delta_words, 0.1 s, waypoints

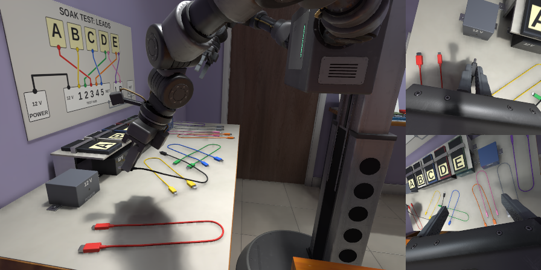R -14 28 1125, -43 88 -22, 15 31 94, 110. L -166 219 489, -49 87 8, 17 0 99, 10. Base. Camera 321, 0 29 96, 100 -2 0

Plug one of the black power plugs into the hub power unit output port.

R right 0 tipaway 0 L left 49 down 45 away 6 ccw 1 close 9 B500500500
